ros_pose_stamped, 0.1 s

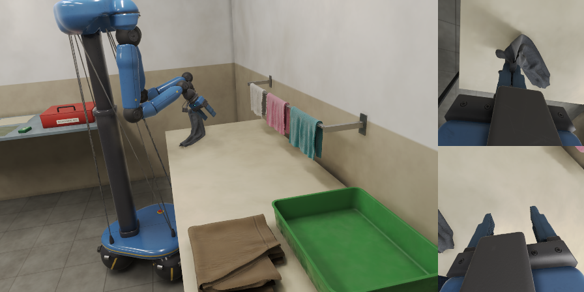R 449 -94 205, 60 -2 -80, 51 -76 40, 70. L 403 238 156, 8 -12 -99, 11 -99 13, 7. Base. Camera 159 -1850 702, 17 92 -36, 97 -21 -7
right_pose: {position: {x: 0.4488, y: -0.0937, z: 0.2045}, orientation: {x: 0.891, y: 0.328, z: 0.291, w: 0.120}}
right_gripper: {position: 0.0698}
left_pose: {position: {x: 0.4028, y: 0.2382, z: 0.1564}, orientation: {x: 0.996, y: 0.056, z: 0.038, w: 0.064}}
left_gripper: {position: 0.0069}
base: {forward: 0.0000, left: 0.0000, turn_left: 0.000}

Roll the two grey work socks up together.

right_pose: {position: {x: 0.4494, y: -0.0935, z: 0.2041}, orientation: {x: 0.864, y: 0.380, z: 0.295, w: 0.150}}
left_pose: {position: {x: 0.4072, y: 0.2328, z: 0.1710}, orientation: {x: 0.994, y: 0.064, z: 0.055, w: 0.073}}
left_gripper: {position: 0.0000}
